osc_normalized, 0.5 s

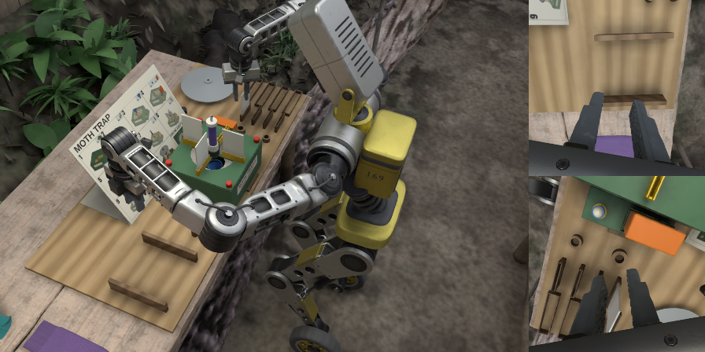R 423 -127 214, 0 0 -100, 82 57 0, 22. L 456 420 283, 0 0 -100, -97 25 0, 29. Base. Camera -113 1003 1289, 24 -60 -76, -92 -40 3

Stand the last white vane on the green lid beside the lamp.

[0.135, -0.389, -0.171, -0.004, 0.003, -0.552, 0.60, 0.000, 0.000, 0.000, 0.000, 0.000, 0.000, 0.48, 0.000, 0.000, 0.000]
